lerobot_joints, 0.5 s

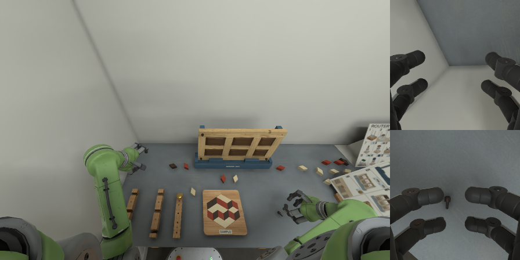R joints 65 -37 72 68 74 -132 31, 311 -447 123, 36 21 -91, 72 -68 13, 20, tips 18 -18 131, 18 18 130, -18 18 130, -18 -18 130. L joints 16 -37 66 104 54 -125 7, 471 269 280, 57 0 -82, -75 42 -52, 66, tips 19 41 146, 18 -41 147, -18 -41 146, -18 41 146. Torso joints 838. Base. Head 0 45. Camera 113 -1 828, 71 0 -71, 0 -100 0
{"right_j1.pos": 65.2, "right_j2.pos": -36.6, "right_j3.pos": 72.2, "right_j4.pos": 68.5, "right_j5.pos": 73.9, "right_j6.pos": -132.2, "right_j7.pos": 31.1, "right_grip.pos": 16, "right_thumb_x.pos": 18.4, "right_thumb_y.pos": -18.1, "right_thumb_z.pos": 131.0, "right_index_x.pos": 18.4, "right_index_y.pos": 17.8, "right_index_z.pos": 130.2, "right_middle_x.pos": -18.4, "right_middle_y.pos": 18.2, "right_middle_z.pos": 130.4, "right_ring_x.pos": -18.4, "right_ring_y.pos": -18.3, "right_ring_z.pos": 130.5, "left_j1.pos": 16.5, "left_j2.pos": -36.8, "left_j3.pos": 66.4, "left_j4.pos": 104.3, "left_j5.pos": 53.6, "left_j6.pos": -125.1, "left_j7.pos": 7.4, "left_grip.pos": 52, "left_thumb_x.pos": 18.7, "left_thumb_y.pos": 40.8, "left_thumb_z.pos": 146.5, "left_index_x.pos": 18.4, "left_index_y.pos": -41.2, "left_index_z.pos": 146.6, "left_middle_x.pos": -18.4, "left_middle_y.pos": -41.3, "left_middle_z.pos": 146.5, "left_ring_x.pos": -18.4, "left_ring_y.pos": 41.0, "left_ring_z.pos": 146.4, "t1.pos": 838.2, "forward.pos": 0.0, "left.pos": 0.0, "turn_left.pos": 0.0, "pan.pos": -0.1, "tilt.pos": 45.0}

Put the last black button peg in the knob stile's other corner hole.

{"right_j1.pos": 46.9, "right_j2.pos": -31.6, "right_j3.pos": 63.2, "right_j4.pos": 66.3, "right_j5.pos": 43.4, "right_j6.pos": -120.3, "right_j7.pos": 46.8, "right_grip.pos": 16, "right_thumb_x.pos": 18.4, "right_thumb_y.pos": -18.1, "right_thumb_z.pos": 131.0, "right_index_x.pos": 18.4, "right_index_y.pos": 18.6, "right_index_z.pos": 130.2, "right_middle_x.pos": -18.4, "right_middle_y.pos": 18.3, "right_middle_z.pos": 130.3, "right_ring_x.pos": -18.4, "right_ring_y.pos": -18.3, "right_ring_z.pos": 130.4, "left_j1.pos": 16.5, "left_j2.pos": -36.8, "left_j3.pos": 66.4, "left_j4.pos": 104.4, "left_j5.pos": 53.6, "left_j6.pos": -125.1, "left_j7.pos": 7.3, "left_grip.pos": 52, "left_thumb_x.pos": 18.8, "left_thumb_y.pos": 40.7, "left_thumb_z.pos": 146.5, "left_index_x.pos": 18.4, "left_index_y.pos": -41.1, "left_index_z.pos": 146.6, "left_middle_x.pos": -18.4, "left_middle_y.pos": -41.1, "left_middle_z.pos": 146.4, "left_ring_x.pos": -18.4, "left_ring_y.pos": 41.2, "left_ring_z.pos": 146.4, "t1.pos": 838.2, "forward.pos": 0.0, "left.pos": 0.0, "turn_left.pos": 0.0, "pan.pos": 0.0, "tilt.pos": 45.0}
